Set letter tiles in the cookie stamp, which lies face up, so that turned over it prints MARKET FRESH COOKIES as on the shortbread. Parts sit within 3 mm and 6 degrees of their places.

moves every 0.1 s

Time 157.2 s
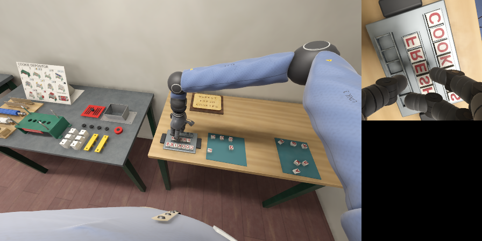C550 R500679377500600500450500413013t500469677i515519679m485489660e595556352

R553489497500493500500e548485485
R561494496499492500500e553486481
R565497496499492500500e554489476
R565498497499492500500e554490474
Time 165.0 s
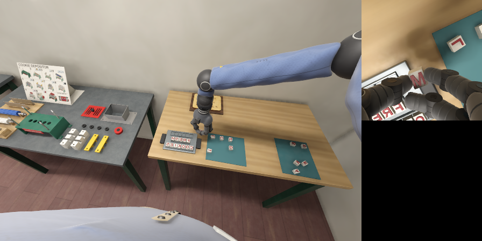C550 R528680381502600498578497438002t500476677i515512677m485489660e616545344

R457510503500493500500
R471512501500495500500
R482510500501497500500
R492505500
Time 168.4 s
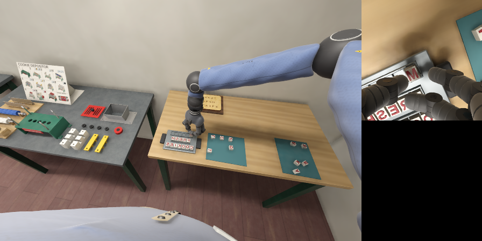C550 R521681382502600499577498436011t500470677i515518678m485489660e607547348

R538482497500519500500
R550488495500526500500
R559494494500531500500e551500473
R563497493500532500500e553502469
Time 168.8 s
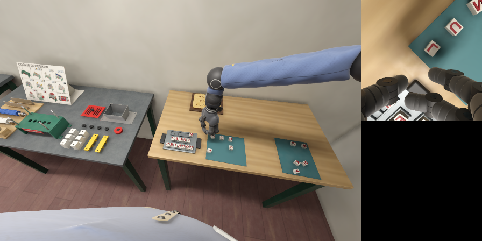C550 R543677380501600499547499412012t500470677i515518678m485489660e625545338

R562498494500532500500
R562499494499533500500
R562499494499533499500
R563499494500533499500e543504463
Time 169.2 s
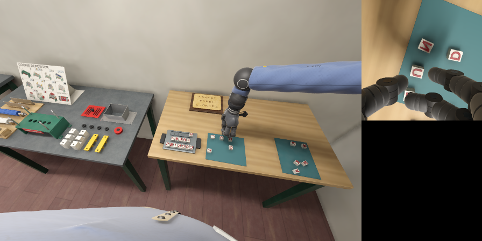C550 R569677378500600498502498400012t500470677i515518678m485489660e646547324

R562499494500532499500
R562499494500532499500
R562499493500532499500
R562498494501533499500
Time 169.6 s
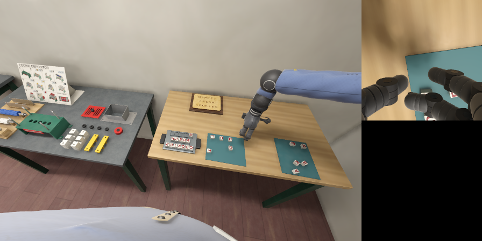C550 R596678375499600498456498410012t500470677i515518678m485489660e662550307

R562499494501533500500
R563499494500532500500
R563498494500532499500
R562498494500532499500
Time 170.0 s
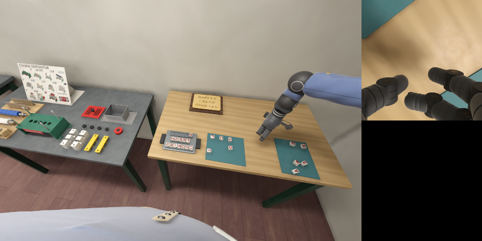C550 R622678373498600499420498441012t500470677i515518678m485489660e674553291

R562499494500533499500e518499469
R562499494500533499500e516498473
R562498494500532499500e514502473
R562498494500532499500e512504475
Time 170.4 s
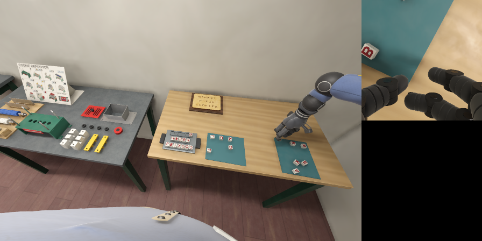C550 R649677371498600499401498484012t500470677i515518678m485489660e681552277

R563500493500533499500
R563501494500533499500
R561505494500532499500
R552509495500527499500
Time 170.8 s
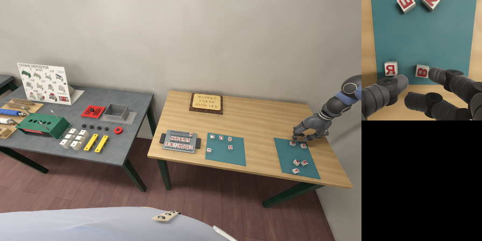C550 R675679369498600500405498530012t500470677i515518678m485489660e685554268

R541513496500522499500e501511498
R527514498500515498500e499509502
R516512498500509498500e498507502
R506507498501504499500
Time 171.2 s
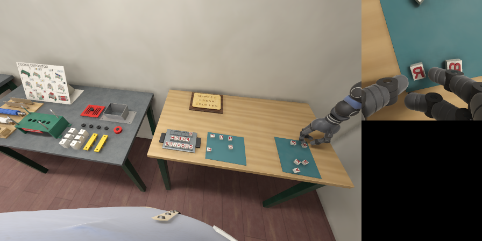C550 R686685367499600500413499549012t500470677i515518678m485489660e685558267

hold
hold
hold
R499498500
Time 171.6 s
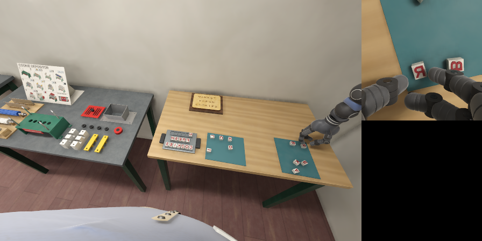C550 R687685368499600501413499549012t500470677i515518678m485489660e686558267

hold
hold
hold
R498497500
hold
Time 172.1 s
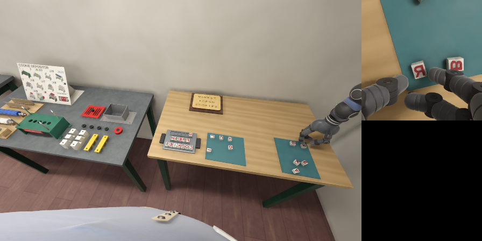C550 R686685368499600501413499549012t500470677i515518678m485489660e686558267

hold
hold
R498505498500501500500
R498512498
R498514498
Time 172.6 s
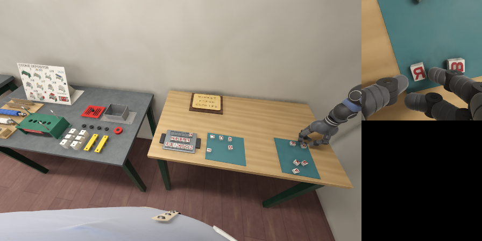C550 R686688367499600500413499550012t500470677i515518678m485489660e686559267

R498512499
R498509499
R498505500
hold
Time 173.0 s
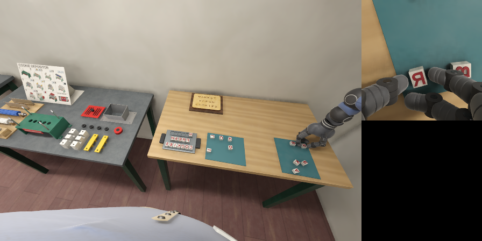C550 R686693367499600500413499549012t500470677i515518678m485489660e685562268

R499499499
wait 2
Rt500501500
Rt500501499
Rt500503500i500496499
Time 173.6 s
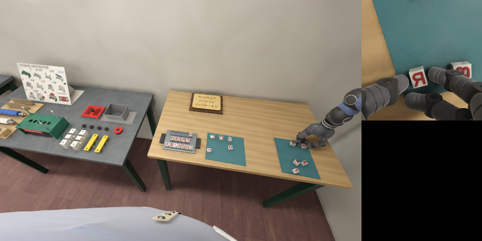C550 R686693367499600501413499549011t500470677i515518678m485489660e685562268

Rt500502501
hold
Rt500502501i500497499
Rt500503500i500497499
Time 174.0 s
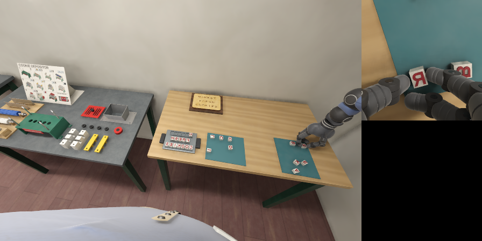C550 R686693367499600501413499549007t500472677i515514677m485489660e685562268

Rt500504500
Rt500506499i500497500
hold
Rt500505499i500497500
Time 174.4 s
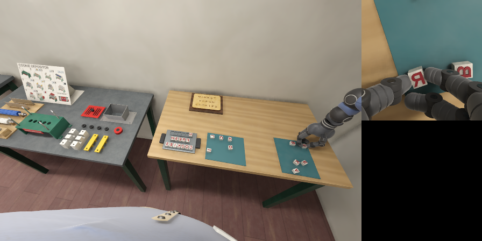C550 R687693367499600500413499550003t500475677i515512677m485489660e685562268

Ri500496499
hold
Rt500503499i500495498
hold
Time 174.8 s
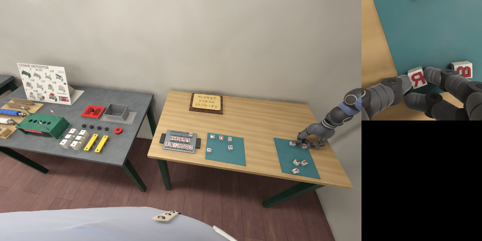C550 R687693367499600500413499550003t500475677i515511677m485489660e685562268

R498495500
R498488500
R495480500500499500500
R489474500500496500500
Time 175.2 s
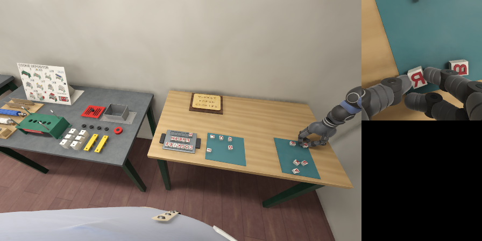C550 R686689367499600501413499549003t500475677i515511677m485489660e685560267

R478473501500490500500
R467476502500484500500e498486506
R454482504500479500500
R444489505499474500500
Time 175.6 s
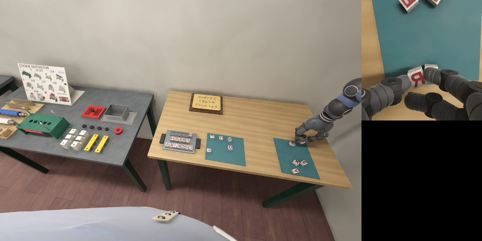C550 R673681369499600501405499530003t500475677i515511677m485489660e685555268

R437495505499471500500
R436497506499469500500
R436499505500469501500e489497527
R435499505500469501500
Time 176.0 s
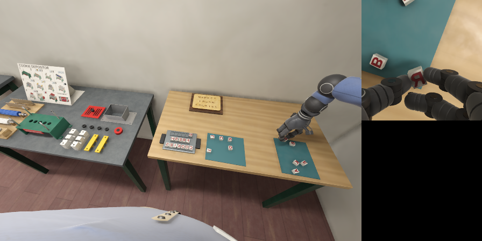C550 R648679371500600500401499487003t500475677i515511677m485489660e681553277

R435498504500470501500
R436497505500470500500
R436498505499469500500e479496537
R435499506499469501500e477497538
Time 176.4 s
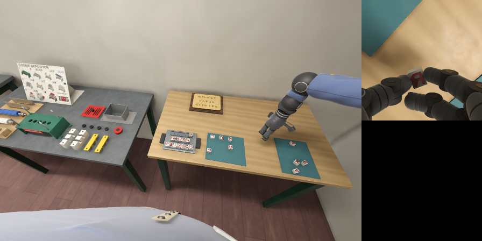C550 R621679374500600499416500445003t500475677i515511677m485489660e674551291

R435498506500470501500e476497537
R436499505500470501500
R436498505500470500500
R436500504500470500500
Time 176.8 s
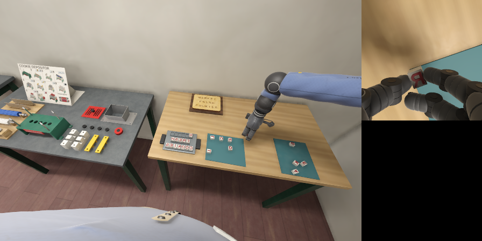C550 R595680376500600499448499415003t500475677i515511677m485489660e663552307

R436498506500470501500e466498537
R436498506500469501500e463495539
R435498505500469500500
R435499505500470500500
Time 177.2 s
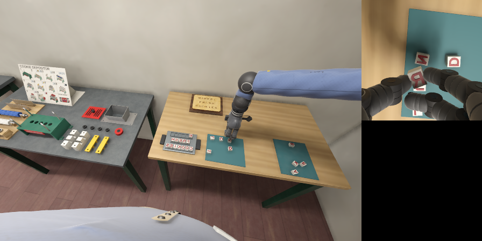C550 R568682379501600499490499400003t500475677i515511677m485489660e647552323

R435500505500470500500
R436498506500470500500e453497533
R436498505500469500500e451495532
R436498505500469500500e448497530
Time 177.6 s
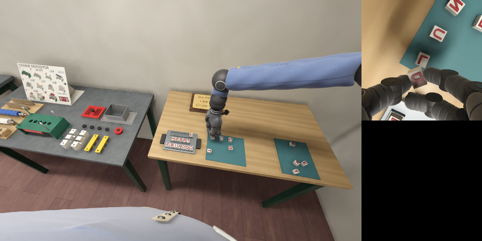C550 R542679381502600499534498406003t500475677i515511677m485489660e627548338

R436499506500470501500e448498527
R436503505500470501500e446500525
R441508504500472500500
R450508504500476500500
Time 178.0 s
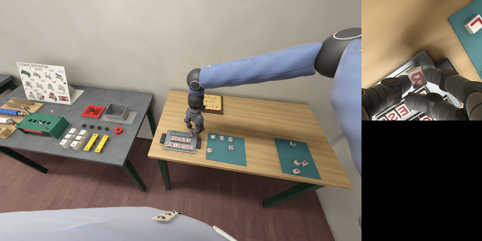C550 R517680384502600499570498429003t500475677i515511677m485489660e604546348

R463511503500483501500
R477511502501489501500
R488508500501494500500
R494503499
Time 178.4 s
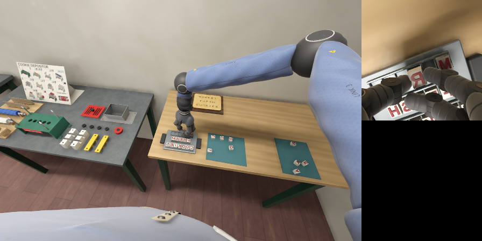C550 R506685385502600500582498443003t500475677i515511677m485489660e594549352

hold
hold
hold
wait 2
R500500499
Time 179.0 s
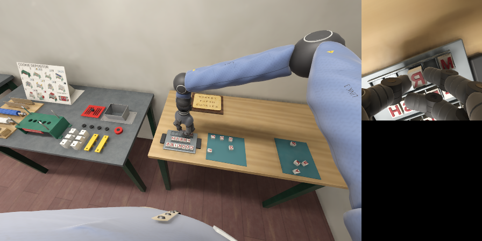C550 R505685385502600500582498443003t500475677i515511677m485489660e593549352

hold
hold
hold
R498503499
R497506499499500501500
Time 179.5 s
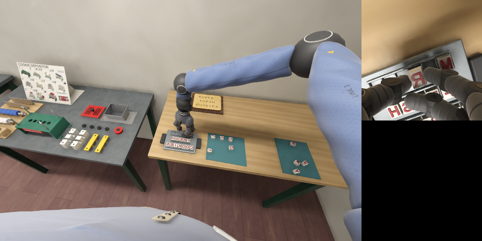C550 R506686385502600500582498443003t500475677i515511677m485489660e593550352

R497508499
R499506499
R499504499
R499502499
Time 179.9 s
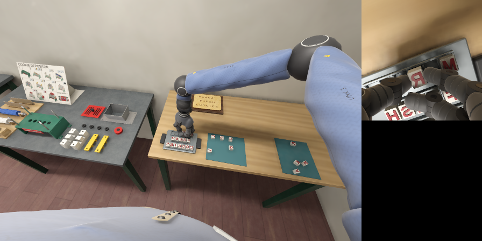C550 R505689384501600499582499443003t500475677i515511677m485489660e593552352

R498502499
R499502499
R499501500
R499500500
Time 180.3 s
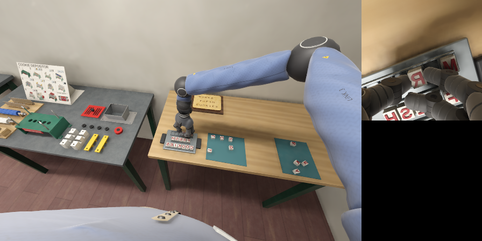C550 R505690384501600499582499443003t500475677i515511677m485489660e593553352

hold
hold
Rt500497500i500502500
Rt500498499
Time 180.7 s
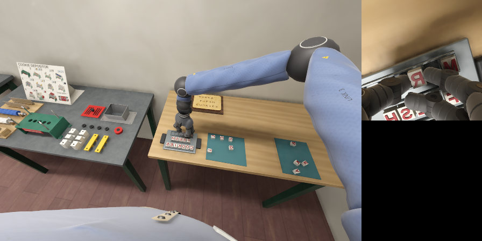C550 R505690384501600499582499443005t500473677i515512677m485489660e593553352

Rt500498499
Rt500497500i500502500
Rt500496500
Rt500497500i500503500
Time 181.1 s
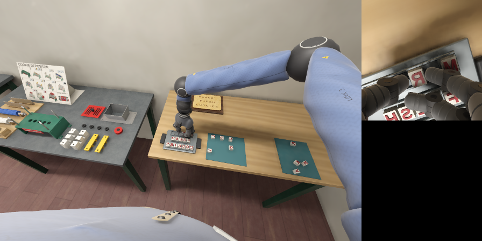C550 R505690384501600499582499443009t500470677i515514677m485489660e593553352

Rt500499500i500504501
Ri500504501
hold
hold
